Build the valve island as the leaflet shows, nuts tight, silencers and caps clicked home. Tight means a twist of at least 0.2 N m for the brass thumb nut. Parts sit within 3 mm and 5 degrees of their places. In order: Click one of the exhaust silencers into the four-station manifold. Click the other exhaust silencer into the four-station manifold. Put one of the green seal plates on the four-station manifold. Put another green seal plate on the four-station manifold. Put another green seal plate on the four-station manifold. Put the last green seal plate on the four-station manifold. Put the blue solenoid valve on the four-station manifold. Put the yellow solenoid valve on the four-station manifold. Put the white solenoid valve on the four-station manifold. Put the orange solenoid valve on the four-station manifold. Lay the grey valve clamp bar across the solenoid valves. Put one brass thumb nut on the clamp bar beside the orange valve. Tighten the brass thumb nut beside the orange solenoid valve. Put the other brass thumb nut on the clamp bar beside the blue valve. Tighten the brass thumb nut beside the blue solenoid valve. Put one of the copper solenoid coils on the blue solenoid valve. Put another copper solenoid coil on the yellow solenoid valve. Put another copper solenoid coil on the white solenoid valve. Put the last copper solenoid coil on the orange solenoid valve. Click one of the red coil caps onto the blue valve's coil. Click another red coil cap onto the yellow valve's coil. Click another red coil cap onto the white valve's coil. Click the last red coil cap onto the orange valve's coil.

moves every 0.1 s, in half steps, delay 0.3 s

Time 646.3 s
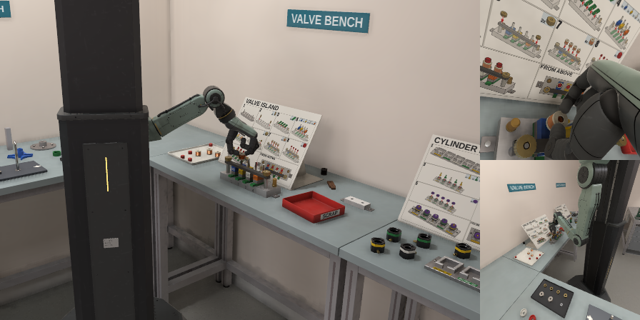C517 R504641693497600499598503521009t523536629i524574630m508554575r487551568e399613665

R500506500
R500502500
hold
hold
R500500500t500502499i501497499
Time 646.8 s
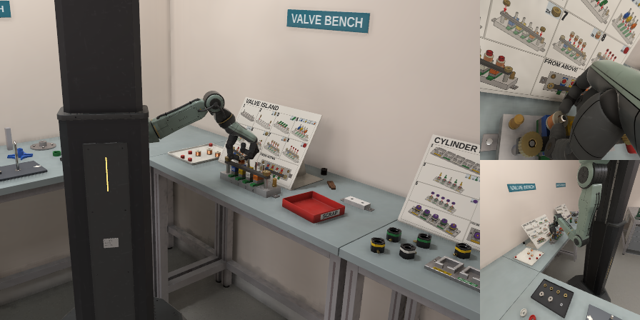C517 R504645693497600499598503521009t523536629i524574630m508554575r487551568e398613665

R500502500t499500500i500499500
Rt500499500i500501500
R500502500
R500500500t501499500i500501500
Rt500498500
Rt500494500i499505500m500500501r500500501
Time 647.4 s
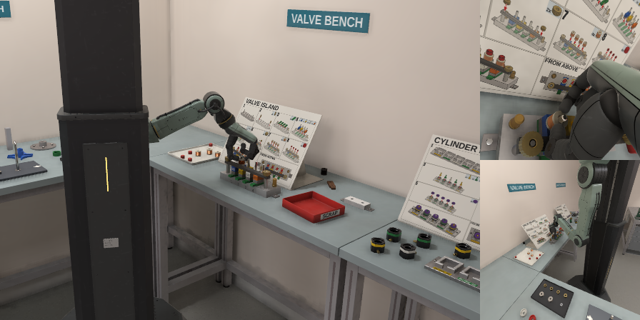C517 R504645693497600499598503521011t522535629i524575631m508554575r487551568e397613665

Rt500494500i499507499m500499506r500498505
Rt500497500m500499507r500497508
Rt500501500i500502500m500500507r500498508
R498496500t500501500i500501501m500500507r500499506
R497480503500502500500m500499506
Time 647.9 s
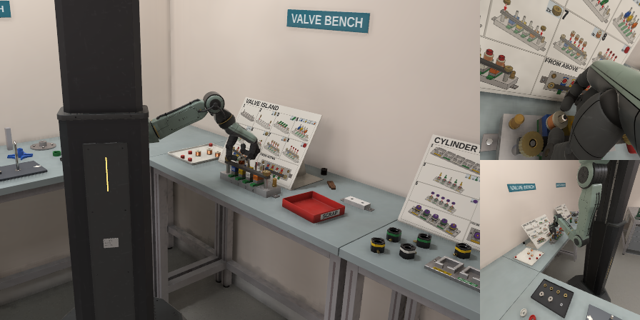C517 R504645693497600499598503521020t523528629i523582630m508553581r487549573e398613665

R492466510i500501500m500499504r500500502
R477468534500504500500
R461480558500508498500m500500501
R449494575500510498500
R440508581500510500500
